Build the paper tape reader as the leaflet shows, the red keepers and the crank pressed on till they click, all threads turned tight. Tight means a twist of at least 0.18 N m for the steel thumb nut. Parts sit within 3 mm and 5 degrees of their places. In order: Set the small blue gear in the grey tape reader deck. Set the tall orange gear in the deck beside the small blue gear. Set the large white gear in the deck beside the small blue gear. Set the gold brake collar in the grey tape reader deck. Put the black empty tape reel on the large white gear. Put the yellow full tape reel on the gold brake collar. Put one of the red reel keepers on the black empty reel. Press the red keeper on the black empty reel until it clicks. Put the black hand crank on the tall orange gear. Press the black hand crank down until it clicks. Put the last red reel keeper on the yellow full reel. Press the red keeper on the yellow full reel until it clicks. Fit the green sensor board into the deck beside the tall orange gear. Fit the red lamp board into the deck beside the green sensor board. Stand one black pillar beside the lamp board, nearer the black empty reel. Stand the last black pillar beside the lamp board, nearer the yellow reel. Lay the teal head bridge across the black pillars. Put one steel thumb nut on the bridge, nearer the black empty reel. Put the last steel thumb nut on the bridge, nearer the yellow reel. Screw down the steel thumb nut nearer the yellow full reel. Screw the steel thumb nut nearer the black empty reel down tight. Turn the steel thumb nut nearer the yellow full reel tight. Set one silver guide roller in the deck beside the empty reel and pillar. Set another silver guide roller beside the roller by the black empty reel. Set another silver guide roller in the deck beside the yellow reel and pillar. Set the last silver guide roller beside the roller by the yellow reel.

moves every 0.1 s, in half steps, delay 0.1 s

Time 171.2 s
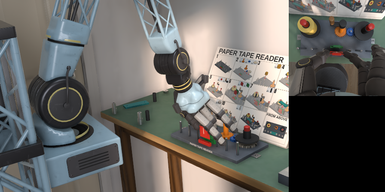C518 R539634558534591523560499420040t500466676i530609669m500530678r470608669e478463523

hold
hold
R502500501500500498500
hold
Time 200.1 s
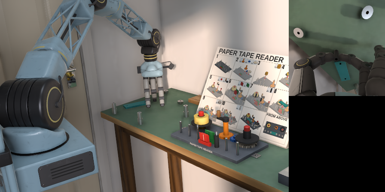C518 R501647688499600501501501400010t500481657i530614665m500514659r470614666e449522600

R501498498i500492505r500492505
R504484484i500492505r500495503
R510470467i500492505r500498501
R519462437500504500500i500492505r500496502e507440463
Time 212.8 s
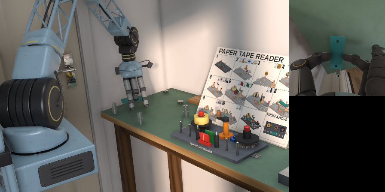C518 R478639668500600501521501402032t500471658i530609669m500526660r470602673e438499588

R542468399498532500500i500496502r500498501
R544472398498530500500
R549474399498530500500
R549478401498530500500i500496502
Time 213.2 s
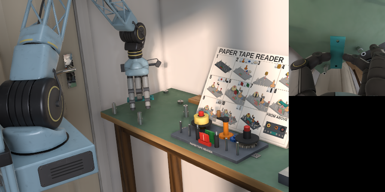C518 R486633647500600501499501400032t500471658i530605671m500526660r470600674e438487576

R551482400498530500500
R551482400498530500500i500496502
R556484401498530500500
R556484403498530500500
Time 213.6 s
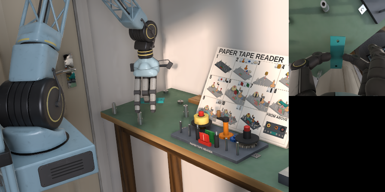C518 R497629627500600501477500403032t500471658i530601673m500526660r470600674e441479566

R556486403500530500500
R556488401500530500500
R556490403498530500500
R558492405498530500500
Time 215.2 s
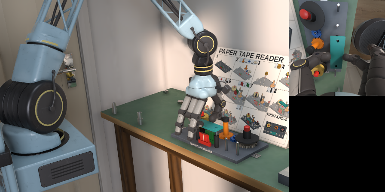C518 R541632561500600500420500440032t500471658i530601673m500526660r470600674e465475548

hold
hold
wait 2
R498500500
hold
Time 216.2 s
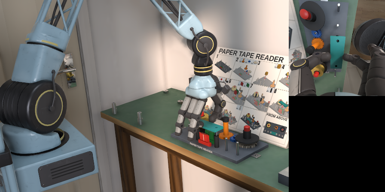C518 R541632561500600500420500440032t500471658i530601673m500526660r470600674e465476548

R500506506497500505500
R499510504497500505500
R500510500
R500510500
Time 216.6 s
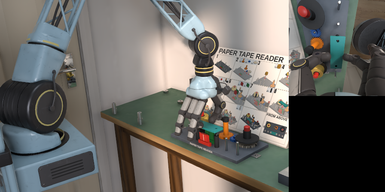C518 R541634562497600498420497440032t500471658i530601673m500526660r470600674e466477550

R500508500
R500510500
R500510498
R500510500
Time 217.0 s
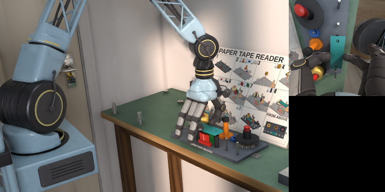C518 R541636562497600498420497440032t500471658i530601673m500526660r470600674e467478551

R500510500
hold
hold
hold
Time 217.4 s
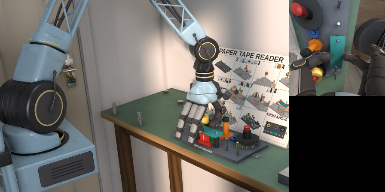C518 R541637562497600498420497440032t500471658i530601673m500526660r470600674e468479552

R498500500t500502499m500496498
Rt500501500m500498500
Rt500499500m500501500
hold
Rt500498500m500502500
Rt500496500i500509495m500504500r500509495
Ri500515490r500516490
Ri500518488r500516490
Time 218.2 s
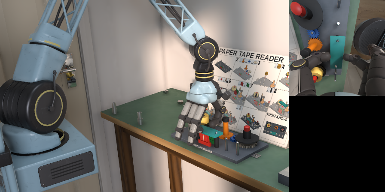C518 R541637562497600498420497440035t500470658i530602673m500528661r470601673e468479552

Ri500514490r500515489
Ri500509493
Rr500506495
R498500499t500496500i500503498m500504500r500504497
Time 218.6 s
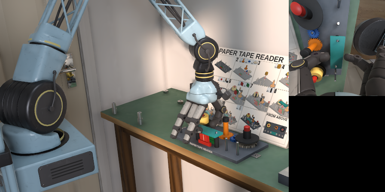C518 R541637562497600498420497440040t500467658i530620661m500530661r470620661e468479552

R497500497t500495500i500503498
R497500497t500496500r500502498
Rt500499500
hold
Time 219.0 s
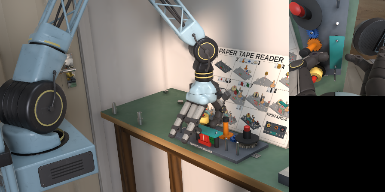C518 R540637561497600498420497440047t500464658i530624657m500534661r470624658e468479551

hold
R484478504500496500500t500503500m500497499
R467456515500492500500t500504500m500496499
R453444543502482500500
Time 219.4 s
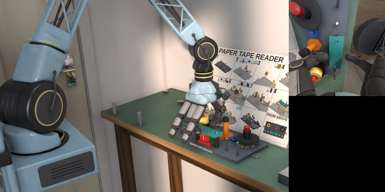C518 R540636561497600498421497439047t500464658i530624657m500534661r470624657e467478551

R456452569502470500500t500503500m500496500
R466466593500464500500t500503499m500498499r500499501
R477474605500462500500t500504499i500496503m500496499r500494505
R489482612500462500500t500501500i500500499m500499500r500501500
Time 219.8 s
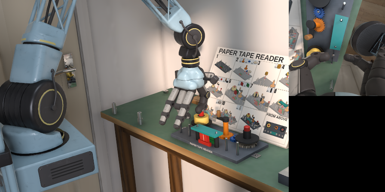C518 R531626574498600499433498426038t500468658i530624657m500529660r470624657e456473549

R497488612502464500500t500501500i500499500m500497500r500498502
R502492613502464500500m500501501r500503497
R504496613502462500500i500506495
R506500614502462500500r500502498
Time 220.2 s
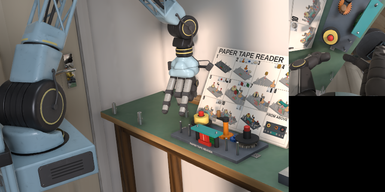C518 R529623597499600498455498411034t500470658i530618663m500527659r470623659e455476556

R508502613504464499500
R510506613504464499500
R509508611504466499500e527542541
R511512611502474500500e526548545
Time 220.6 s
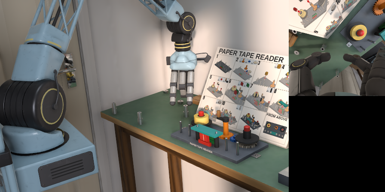C518 R531624620499600499480499402035t500470658i530624657m500528660r470625657e458484565

R511516611502484500500t500499500
R509522611
R507526610
R506530606
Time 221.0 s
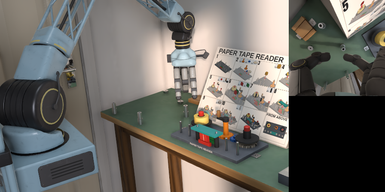C518 R533627643499600499494499400036t500469658i530625657m500529660r470625657e462495576

R502538605
R496552598
R489562585
R483566556
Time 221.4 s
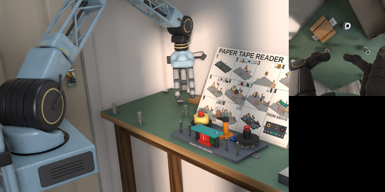C518 R533635664499600499493499400036t500469658i530625657m500529660r470625657e464511589

R481558530
R486536510
hold
hold
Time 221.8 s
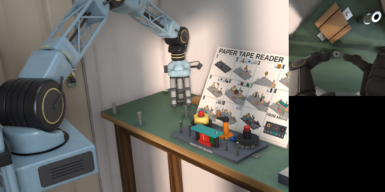C518 R530646672499600499493499400036t500469658i530625657m500529660r470625657e464521595

hold
hold
R498512499
R495524497502498500500
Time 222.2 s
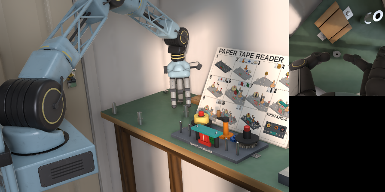C518 R530646672500600500493500400036t500469658i530625657m500529660r470625657e464521594

R495530497
R498524499
R500514500
hold
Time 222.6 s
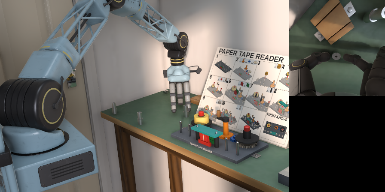C518 R529651672500600501494501400036t500469658i530625657m500529660r470625657e465522595

hold
Rt500502500m500498500
Rt500505500m500495500
Rt500509500m500491500
Rt500506500m500495500
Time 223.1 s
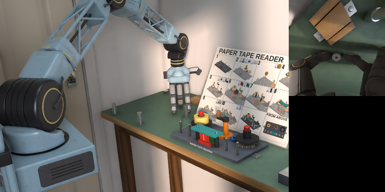C518 R529652672500600501494501400033t500471658i530625657m500527660r470625657e465523595

Rt500503500m500495500
Rt500497500m500499500
Rt500498499i500499501m500497498r500498502
Rt500500499i500495504m500495498r500494505
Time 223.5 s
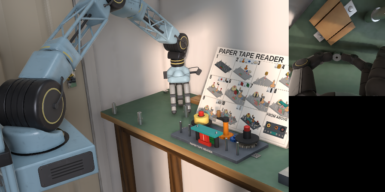C518 R529652672500600501494501400023t500475658i530625657m500521660r470625657e465523595

Rt500503499i500491507m500494498r500493506
Ri500492507r500492506
Ri500492506r500492506
Rt500503499i500492506m500496499r500492506
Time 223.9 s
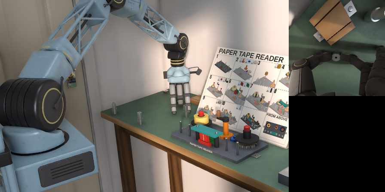C518 R529652672500600501494501400021t500475657i530619662m500519659r470619661e465523595

Ri500492506r500492506
R500498500i500492506r500492505
R500480494502500500500t500504499i500492505m500495498r500492505
R504456483i500494504r500492505
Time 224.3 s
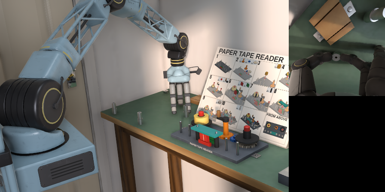C518 R529652672500600500494500400020t500475658i530615665m500519660r470615665e465523596

R509434461i500496503r500493505
R513422437500496500500i500495503r500494504
R513424420500490500500i500497502r500493504
R513432412500484500500i500501499
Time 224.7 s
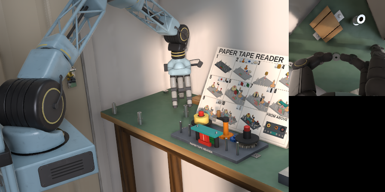C518 R531640665500600501495501400020t500476658i530608670m500519660r470605671e463512590

R513442406500480502500i500500499
R516450399499478502500
R517456395498478500500i500497502
R516462393498480500500i500495503
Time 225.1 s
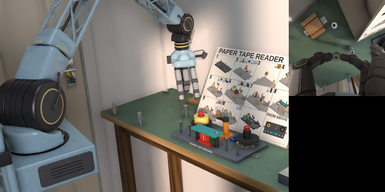C518 R533628646500600502508502400020t500476658i530605671m500519660r470601673e463496576

R514470393498480500500
R516476391499480502500i500498501
R516482391499480502500i500499500
R515484389500480500500
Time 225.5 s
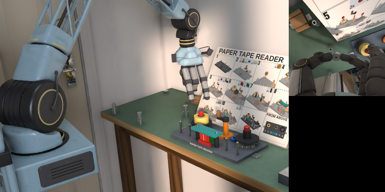C518 R537621624500600502523502403020t500476658i530601674m500519660r470601673e464484562

R515490389500480500500
R515494389498480500500
R518500390498480500500
R516504391498478500500e518476440
